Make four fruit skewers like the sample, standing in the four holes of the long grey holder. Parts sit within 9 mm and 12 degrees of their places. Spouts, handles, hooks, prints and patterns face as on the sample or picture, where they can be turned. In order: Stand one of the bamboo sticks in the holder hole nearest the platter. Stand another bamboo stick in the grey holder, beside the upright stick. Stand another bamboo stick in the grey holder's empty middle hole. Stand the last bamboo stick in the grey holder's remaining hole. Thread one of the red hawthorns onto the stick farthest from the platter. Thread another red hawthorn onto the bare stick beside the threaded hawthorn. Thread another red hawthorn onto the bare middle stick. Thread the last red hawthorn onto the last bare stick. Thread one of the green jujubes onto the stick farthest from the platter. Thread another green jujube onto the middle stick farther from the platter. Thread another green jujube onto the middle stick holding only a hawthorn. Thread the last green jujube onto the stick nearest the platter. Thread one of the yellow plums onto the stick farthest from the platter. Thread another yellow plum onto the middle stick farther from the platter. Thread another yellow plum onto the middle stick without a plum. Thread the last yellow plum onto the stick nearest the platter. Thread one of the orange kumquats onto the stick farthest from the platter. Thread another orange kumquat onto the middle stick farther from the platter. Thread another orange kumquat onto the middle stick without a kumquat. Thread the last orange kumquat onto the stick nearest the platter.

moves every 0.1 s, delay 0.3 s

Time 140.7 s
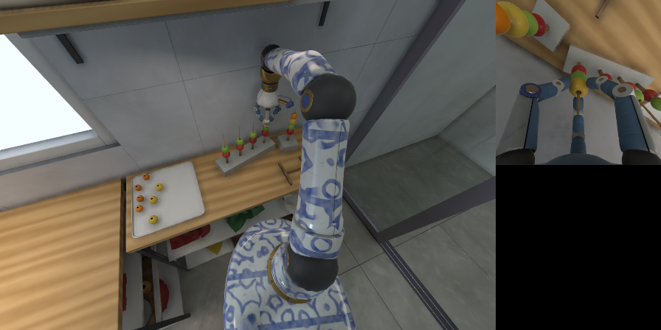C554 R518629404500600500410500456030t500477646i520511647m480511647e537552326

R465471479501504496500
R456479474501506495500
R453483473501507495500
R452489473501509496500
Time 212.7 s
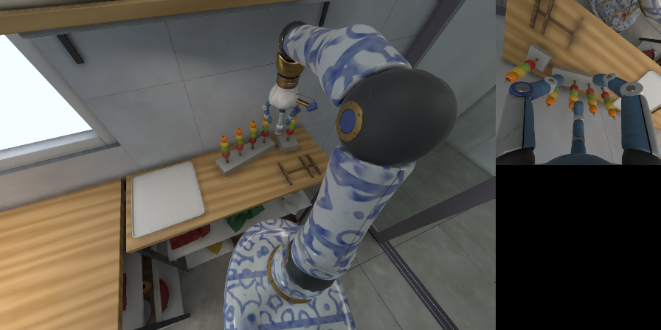C554 R525606370499600502407500463052t500466646i529517647m471517646e536531289

hold
hold
hold
hold
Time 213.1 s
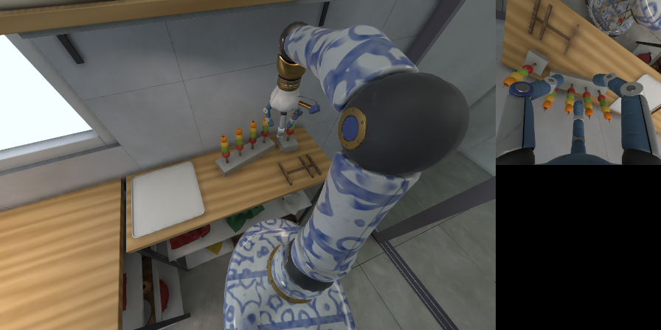C554 R526605367500600500407500463052t500466646i530517647m471517646e536531286

hold
hold
hold
hold
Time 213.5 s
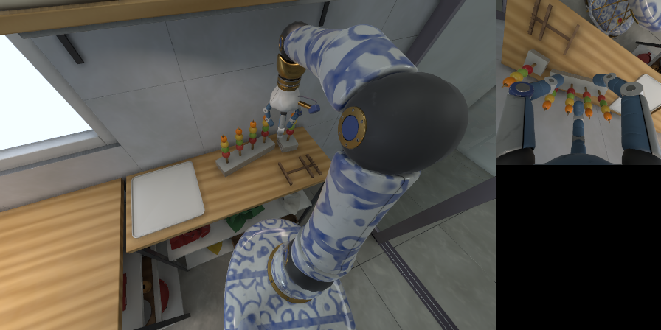C554 R526605367500600500407500463052t500466646i530517647m471517646e536531286

hold
hold
hold
hold
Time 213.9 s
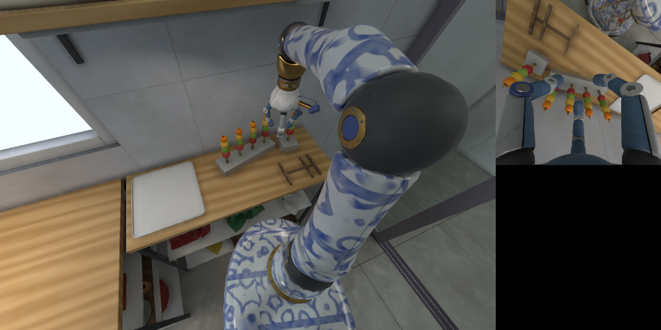C554 R526605367500600500407500463052t500466646i530517647m471517646e536531286

done
